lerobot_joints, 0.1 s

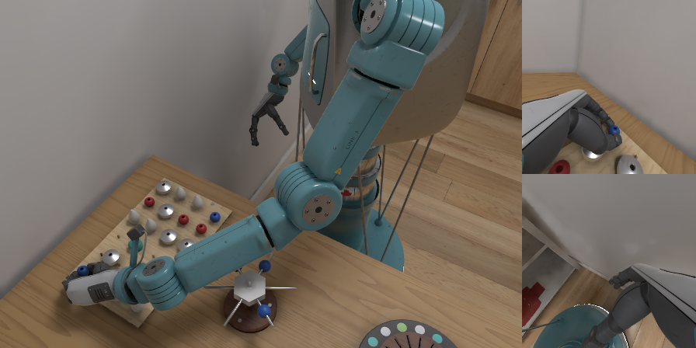R joints -18 26 -16 72 82 -28 3, 195 -227 562, -16 77 -61, 78 -28 -56, 96, tips 15 -12 123, 21 106 124, 4 106 125. L joints 31 21 6 50 77 -38 -7, 623 344 783, 38 -72 -58, -88 -47 0, 7, tips 15 -31 124, 16 -62 125, 6 -44 72. Torso joints 318. Base. Camera 333 858 1598, -7 -67 -74, -99 10 0
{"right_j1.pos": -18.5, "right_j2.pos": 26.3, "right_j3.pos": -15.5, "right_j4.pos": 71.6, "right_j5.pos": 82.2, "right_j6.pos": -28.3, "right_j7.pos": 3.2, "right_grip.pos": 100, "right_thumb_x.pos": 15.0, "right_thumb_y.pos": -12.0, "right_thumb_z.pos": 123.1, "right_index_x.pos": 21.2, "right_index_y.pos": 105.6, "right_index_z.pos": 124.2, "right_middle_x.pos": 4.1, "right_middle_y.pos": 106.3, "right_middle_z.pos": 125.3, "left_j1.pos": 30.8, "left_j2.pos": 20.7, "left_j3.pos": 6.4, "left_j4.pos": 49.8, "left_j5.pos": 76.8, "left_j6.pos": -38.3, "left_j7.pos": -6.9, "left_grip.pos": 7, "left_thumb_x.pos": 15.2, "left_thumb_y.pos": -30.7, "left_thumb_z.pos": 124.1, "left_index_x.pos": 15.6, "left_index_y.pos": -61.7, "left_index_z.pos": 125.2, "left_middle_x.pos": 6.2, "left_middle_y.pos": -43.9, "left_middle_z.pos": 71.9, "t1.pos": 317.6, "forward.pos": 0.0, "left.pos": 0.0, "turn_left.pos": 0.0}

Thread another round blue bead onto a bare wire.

{"right_j1.pos": -18.5, "right_j2.pos": 26.3, "right_j3.pos": -15.5, "right_j4.pos": 71.6, "right_j5.pos": 82.2, "right_j6.pos": -28.3, "right_j7.pos": 3.2, "right_grip.pos": 100, "right_thumb_x.pos": 15.0, "right_thumb_y.pos": -12.0, "right_thumb_z.pos": 123.1, "right_index_x.pos": 21.2, "right_index_y.pos": 105.6, "right_index_z.pos": 124.3, "right_middle_x.pos": 4.0, "right_middle_y.pos": 106.3, "right_middle_z.pos": 125.3, "left_j1.pos": 30.6, "left_j2.pos": 20.9, "left_j3.pos": 6.3, "left_j4.pos": 50.5, "left_j5.pos": 76.3, "left_j6.pos": -38.3, "left_j7.pos": -6.0, "left_grip.pos": 0, "left_thumb_x.pos": 16.2, "left_thumb_y.pos": -41.3, "left_thumb_z.pos": 120.9, "left_index_x.pos": 17.5, "left_index_y.pos": -52.6, "left_index_z.pos": 122.7, "left_middle_x.pos": 6.2, "left_middle_y.pos": -43.9, "left_middle_z.pos": 68.9, "t1.pos": 317.6, "forward.pos": -0.1, "left.pos": 0.0, "turn_left.pos": 0.0}
